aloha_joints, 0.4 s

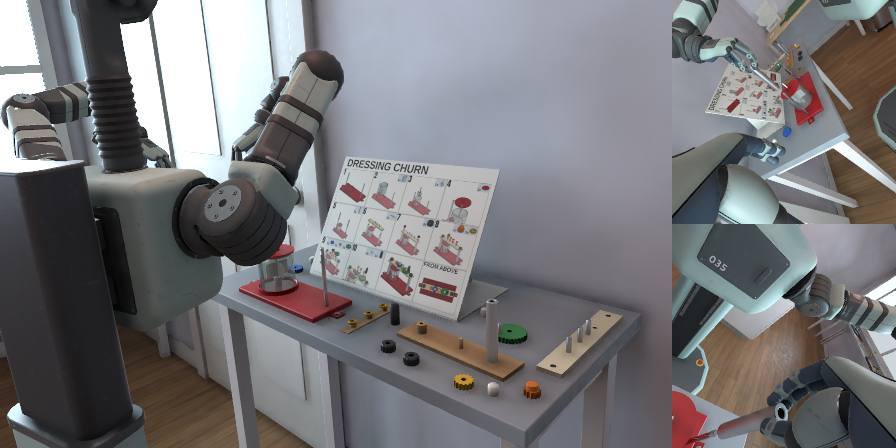R joints 134 3 47 73 -28 -83 -79, 407 55 259, -2 3 -100, -82 58 3, 10, tips 12 28 104, 20 49 104, 5 51 105, -8 36 46. L joints 157 55 27 81 75 -67 -149, 419 381 228, -1 -1 -100, -17 98 -1, 81, tips 12 11 103, 20 -90 104, 5 -89 105, -8 -34 55. Torso joints 680. Base. Camera -477 -715 469, 81 51 -27, 52 -85 -7
[2.749, 0.962, 0.472, 1.408, 1.303, -1.162, -2.600, 1.00, 0.012, 0.011, 0.103, 0.020, -0.090, 0.104, 0.005, -0.089, 0.105, -0.008, -0.034, 0.055, 2.331, 0.058, 0.827, 1.281, -0.491, -1.455, -1.373, 0.12, 0.012, 0.028, 0.104, 0.020, 0.049, 0.104, 0.005, 0.051, 0.105, -0.008, 0.036, 0.046, 0.680, 0.000, 0.000, 0.000]

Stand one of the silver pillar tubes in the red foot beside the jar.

[2.749, 0.962, 0.472, 1.408, 1.303, -1.162, -2.600, 1.00, 0.013, 0.010, 0.103, 0.020, -0.090, 0.104, 0.005, -0.090, 0.105, -0.008, -0.034, 0.055, 2.322, 0.066, 0.811, 1.301, -0.503, -1.430, -1.386, 0.00, 0.012, 0.041, 0.100, 0.019, 0.046, 0.103, 0.005, 0.043, 0.101, -0.008, 0.036, 0.046, 0.680, 0.000, 0.000, 0.000]
